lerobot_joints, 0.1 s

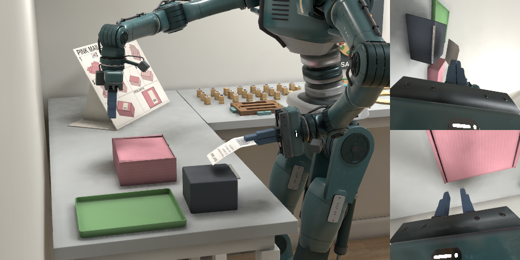R joints 74 16 -82 67 70 -85 53, 562 -79 949, 8 0 -100, 5 100 0, 26. L joints 32 71 -120 130 -77 -89 33, 281 265 943, 99 -6 -14, 13 -1 99, 0. Torso joints 484. Base. Camera 754 1653 1384, -23 -93 -27, -97 24 -2
{"right_j1.pos": 73.5, "right_j2.pos": 16.2, "right_j3.pos": -81.5, "right_j4.pos": 67.5, "right_j5.pos": 70.5, "right_j6.pos": -84.8, "right_j7.pos": 53.3, "right_grip.pos": 23, "left_j1.pos": 32.2, "left_j2.pos": 70.5, "left_j3.pos": -120.3, "left_j4.pos": 130.2, "left_j5.pos": -77.4, "left_j6.pos": -88.9, "left_j7.pos": 33.2, "left_grip.pos": 0, "t1.pos": 484.3, "forward.pos": 0.0, "left.pos": 0.0, "turn_left.pos": 0.0}

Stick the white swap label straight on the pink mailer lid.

{"right_j1.pos": 73.6, "right_j2.pos": 16.2, "right_j3.pos": -81.5, "right_j4.pos": 67.5, "right_j5.pos": 70.6, "right_j6.pos": -84.9, "right_j7.pos": 53.3, "right_grip.pos": 23, "left_j1.pos": 35.8, "left_j2.pos": 64.6, "left_j3.pos": -116.4, "left_j4.pos": 130.9, "left_j5.pos": -69.7, "left_j6.pos": -87.7, "left_j7.pos": 27.3, "left_grip.pos": 0, "t1.pos": 483.1, "forward.pos": 0.2, "left.pos": 0.0, "turn_left.pos": 0.0}
